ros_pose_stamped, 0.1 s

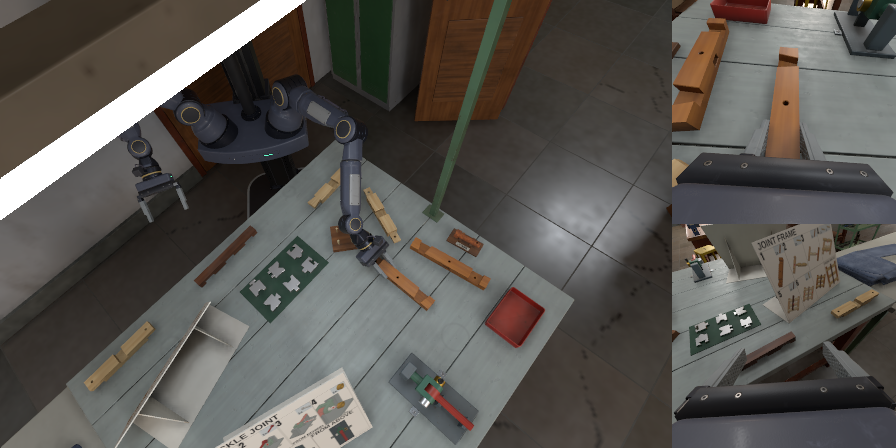R 506 -245 240, 79 21 -57, 26 -97 0, 110. L 736 472 24, 59 50 -63, 65 -76 0, 40. Base. Camera 1159 342 1251, -46 -3 -89, 11 99 -8
right_pose: {position: {x: 0.5056, y: -0.2452, z: 0.2403}, orientation: {x: -0.879, y: -0.117, z: -0.458, w: 0.060}}
right_gripper: {position: 0.1100}
left_pose: {position: {x: 0.7360, y: 0.4720, z: 0.0242}, orientation: {x: -0.848, y: -0.313, z: -0.401, w: 0.149}}
left_gripper: {position: 0.0399}
base: {forward: 0.0000, left: 0.0000, turn_left: 0.000}

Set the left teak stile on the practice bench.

right_pose: {position: {x: 0.5055, y: -0.2454, z: 0.2403}, orientation: {x: -0.879, y: -0.117, z: -0.458, w: 0.060}}
left_pose: {position: {x: 0.7347, y: 0.4700, z: 0.0469}, orientation: {x: -0.848, y: -0.312, z: -0.403, w: 0.147}}
left_gripper: {position: 0.0000}
base: {forward: 0.0000, left: 0.0002, turn_left: -0.001}
